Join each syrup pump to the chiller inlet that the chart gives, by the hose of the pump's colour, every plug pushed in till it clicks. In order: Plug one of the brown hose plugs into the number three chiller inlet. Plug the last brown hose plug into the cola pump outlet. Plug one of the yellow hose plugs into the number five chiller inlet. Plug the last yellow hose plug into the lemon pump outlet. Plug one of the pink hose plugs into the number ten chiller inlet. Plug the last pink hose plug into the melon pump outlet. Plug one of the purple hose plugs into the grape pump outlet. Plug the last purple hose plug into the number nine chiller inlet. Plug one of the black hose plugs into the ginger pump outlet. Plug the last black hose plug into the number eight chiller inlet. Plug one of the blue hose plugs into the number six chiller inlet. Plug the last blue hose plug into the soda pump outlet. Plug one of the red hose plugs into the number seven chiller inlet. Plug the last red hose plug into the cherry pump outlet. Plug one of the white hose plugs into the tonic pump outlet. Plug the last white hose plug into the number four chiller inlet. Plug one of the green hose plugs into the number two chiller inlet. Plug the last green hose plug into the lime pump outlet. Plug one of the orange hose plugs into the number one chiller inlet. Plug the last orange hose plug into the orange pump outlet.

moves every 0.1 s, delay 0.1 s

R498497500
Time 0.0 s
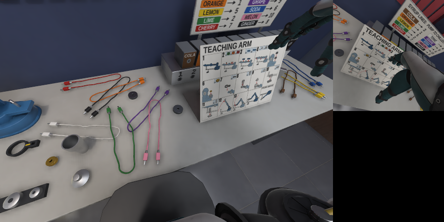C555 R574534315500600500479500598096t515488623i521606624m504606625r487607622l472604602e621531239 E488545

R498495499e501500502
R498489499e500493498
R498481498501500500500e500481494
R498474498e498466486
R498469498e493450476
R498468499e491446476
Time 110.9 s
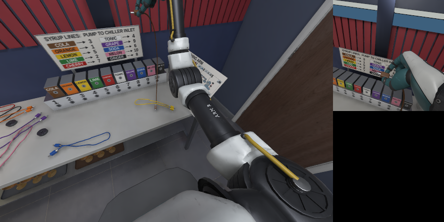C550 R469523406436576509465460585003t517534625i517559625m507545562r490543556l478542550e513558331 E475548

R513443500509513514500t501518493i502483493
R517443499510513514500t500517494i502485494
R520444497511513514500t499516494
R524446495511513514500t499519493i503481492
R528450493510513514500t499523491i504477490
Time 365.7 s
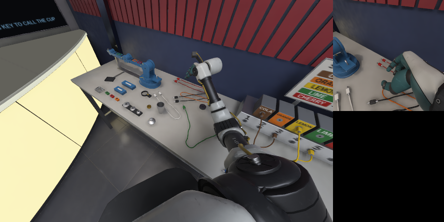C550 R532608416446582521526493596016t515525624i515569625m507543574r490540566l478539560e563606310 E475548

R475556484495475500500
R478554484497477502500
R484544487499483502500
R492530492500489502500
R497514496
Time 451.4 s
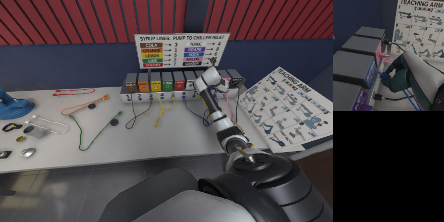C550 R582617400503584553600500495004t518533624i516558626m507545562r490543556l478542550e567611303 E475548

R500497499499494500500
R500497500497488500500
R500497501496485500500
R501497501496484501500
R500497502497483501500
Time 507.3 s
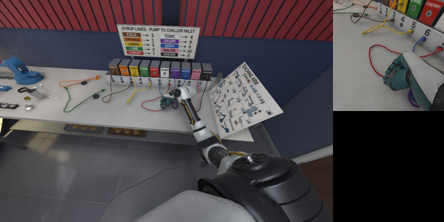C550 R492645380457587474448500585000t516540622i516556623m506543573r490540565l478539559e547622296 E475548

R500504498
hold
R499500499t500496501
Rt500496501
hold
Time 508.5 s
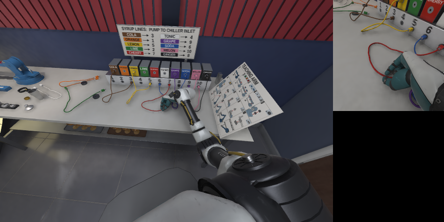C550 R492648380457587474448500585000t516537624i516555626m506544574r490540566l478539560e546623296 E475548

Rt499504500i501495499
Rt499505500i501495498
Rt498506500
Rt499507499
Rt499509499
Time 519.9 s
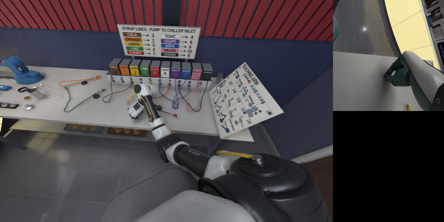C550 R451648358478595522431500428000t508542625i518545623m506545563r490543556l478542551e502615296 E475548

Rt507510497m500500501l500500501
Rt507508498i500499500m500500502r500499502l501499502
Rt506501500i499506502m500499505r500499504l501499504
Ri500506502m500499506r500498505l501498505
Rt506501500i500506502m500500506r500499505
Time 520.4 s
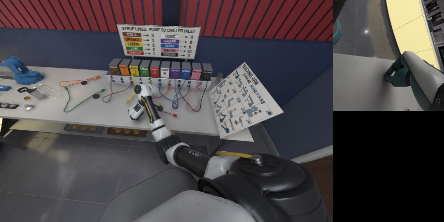C550 R451648357477595521433500425000t508541625i518545624m506545565r490542558l479541552e502615295 E475548

Rt505499499i500508502m500500504r500499503
Rt505493499i499514502m500500503r500500502l500500502
Rt504490499i499519502m500500503r500500502
Rt502491500i498520502r500500502l500500502
Ri498515500
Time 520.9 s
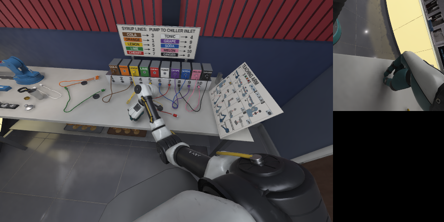C550 R451648357477595521433500425000t514534624i518554625m506544573r490541564l479539558e502615295 E475548

Ri498511500r500500501
Rt501500500i498507499
R500500499i498505500
Rt501509498i500497499
R500499499t503521493i503481495m500500497r500500497l500500498
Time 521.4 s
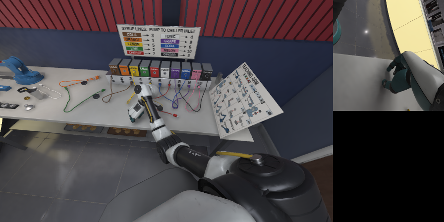C550 R451648357477595521433500425014t514528624i515570625m506544574r490541566l479539559e502615295 E475548

Rt505531487i505470489l501500497
Rt504525488i505474489m500500497r500500497
Rt502514494i503485494m500500497r500500497l501501497
Rt499484505i498510504m500500502r500500502l500500502
Ri498510504m500500502r500500504l500500504
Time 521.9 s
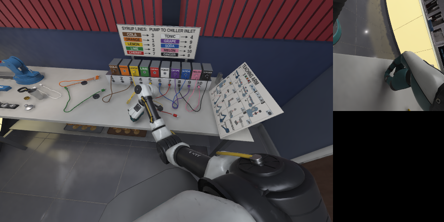C550 R452648357477595521433500425000t516545620i518554622m507544570r490541562l479540555e502615295 E475548

R499498499i498509503m500500504
Ri499505502
R499496499t500494501i499509501
R500490499i499509501
R500480499i499506500
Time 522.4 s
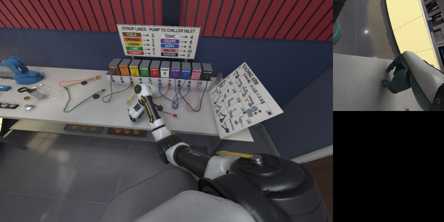C550 R452647357477595521433500425014t515527624i515568626m507544574r490541566l479539560e502615295 E475548

R500471499t500499500i500500499
R501462501499504501500i500498500
R505452507497513502500i500498500
R511445513497521503500
R520445516499524502500
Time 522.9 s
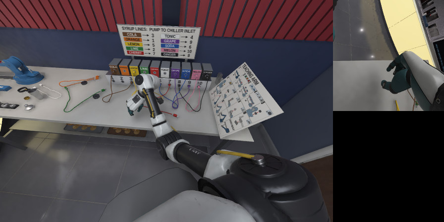C550 R453629359478595522425498433016t515526625i515569626m507544574r490541566l479539560e502613298 E475548

R528449517501525501500
R536455515503527500500
R542463513503529499500
R549473510503531497500
R554480508502532496500
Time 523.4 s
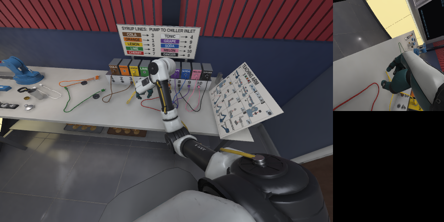C550 R468609366487594531405498469016t515526625i515569626m507544574r490541566l479539560e511613304 E475548

R556486505502533496500
R558490503502533496500
R558492501502533496500
R555494500502531496500
R548495499502527496500
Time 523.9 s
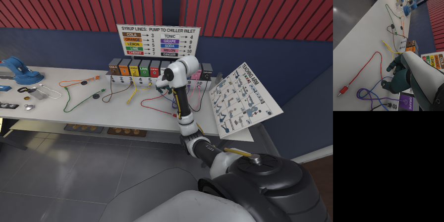C550 R500602370515593534405504531016t515526625i515569626m507544574r490541566l479539560e527617304 E475548

R535496498502519496500
R518497498501510498500
R505498499501503499500
hold
hold
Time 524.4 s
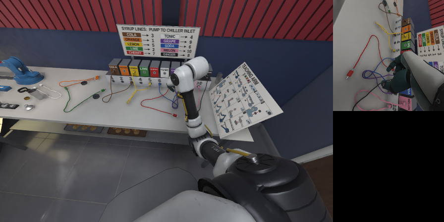C550 R513601370525591532415506552016t515526625i515569626m507544574r490541566l479539560e537619303 E475548

hold
B503503498
B508509495
B515516490
B522523486
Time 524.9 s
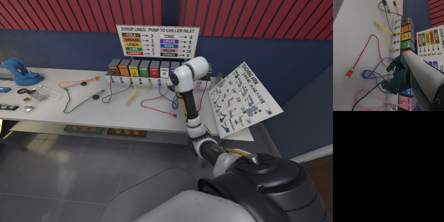C550 R512601370525591532414506552016t515526625i515569626m507544574r490541566l479539560e535619303 E475548

B528530481
B533536478
R498499500 B539541475
B543545472
B546548470
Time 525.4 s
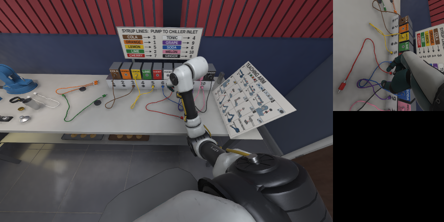C550 R512601370526591532414506551016t515526625i515569626m507544574r490541566l479539560e537619303 E475548

B549551468
B550552467
B551553467
B551553467
B550552468
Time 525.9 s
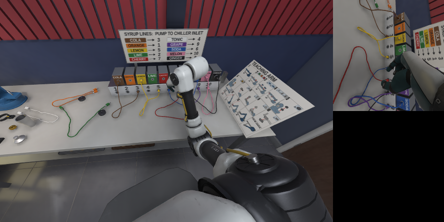C550 R513601370526591532414506551016t515526625i515569626m507544574r490541566l479539560e539619302 E475548

B547549469
B544545472
B540542474
B534536477
B529531480
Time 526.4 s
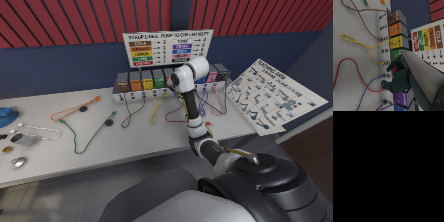C550 R513601370526591532415506552016t515526625i515569626m507544574r490541566l479539560e540619302 E475548

B523525485
B517519489
B510511493
hold
hold
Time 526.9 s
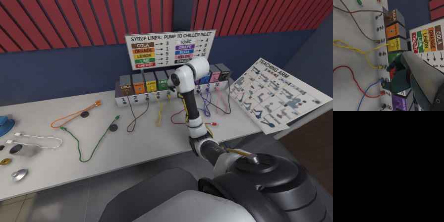C550 R514601369526591532415506552016t515526625i515569626m507544574r490541566l479539560e539619302 E475548

hold
hold
hold
hold
hold
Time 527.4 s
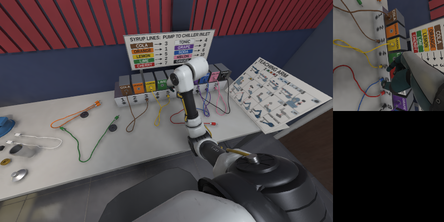C550 R513601370526591532414506551016t515526625i515569626m507544574r490541566l479539560e536619303 E475548

hold
R511499496501507500500
R524501494502516500500
R539503490505525499500
R548504488507531498500
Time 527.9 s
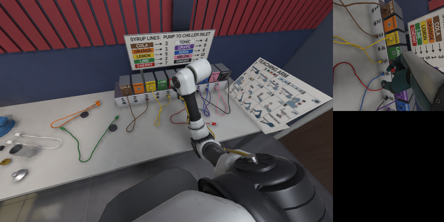C550 R519602368530591529422505563016t515526625i515569626m507544574r490541566l479539560e540620301 E475548

R554504485508534497500
R556504484509534496500
R556506482510533494500
R555510482510531492500
R550520482506527491500
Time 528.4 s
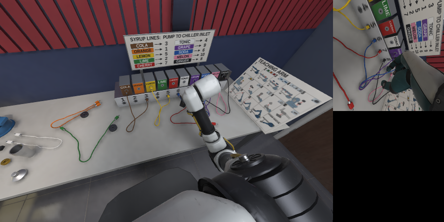C550 R547605361549585520468496595016t515526625i515569626m507544574r490541566l479539560e558624290 E475548

R545530482502523490500
R538541483498518491500
R531548485497515493500
R525553487496512495500
R520553488496509498500
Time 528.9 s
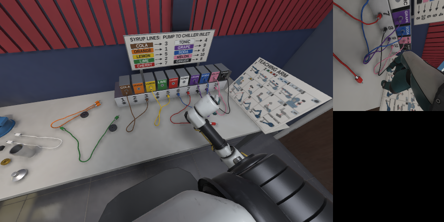C550 R568623352564577501502497600016t515526625i515569626m507544574r490541566l479539560e576623272 E475548

R513543491498506500500
R507529495499503501500
R502514498500501501500
hold
hold
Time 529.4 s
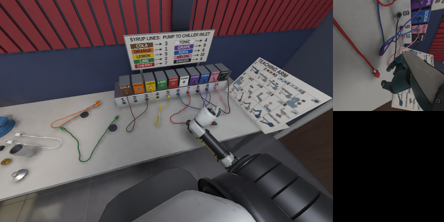C550 R573640349564577494509500600016t515526625i515569626m507544574r490541566l479539560e579623262 E475548

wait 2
R498499500
R497499501
hold
R498498501
hold
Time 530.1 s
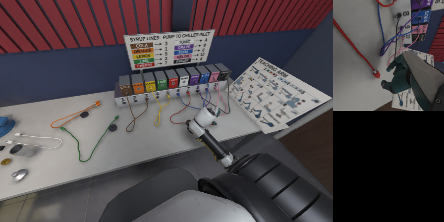C550 R573640349564577494509500600016t515526625i515569626m507544574r490541566l479539560e578624262 E475548

hold
hold
R500506500
R500513500500501500500
R500517499
R499515499
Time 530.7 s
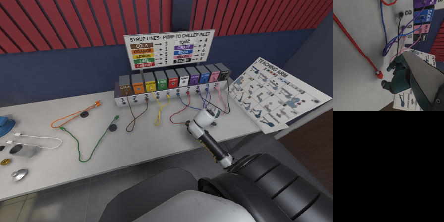C550 R573643349564577494510500600016t515526625i515569626m507544574r490541566l479539560e578624261 E475548

R499510499
R499507500
R499503500
hold
hold
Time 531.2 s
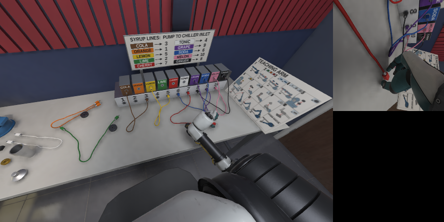C550 R573648349564577494510500600016t515526625i515569626m507544574r490541566l479539560e575626259 E475548

hold
Rt500506500i500494500
hold
Rt500506500i500494500
Rt500505500i501494500
Rt500505500i501494500
Rt500505500i501494500
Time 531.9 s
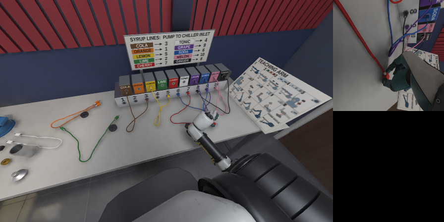C550 R573648349564577494510500600005t515532625i515561626m507544574r490541566l479539560e575626259 E475548

Rt501511496i502489496m500500499r500500499l500500499
Rt503521491i504479490m500500497r500500497l500500497
Rt503525489i504475488
Rt502517494i502483493m500500497r500500497l501500497
Rt502518493i501481492m500500497r500500497
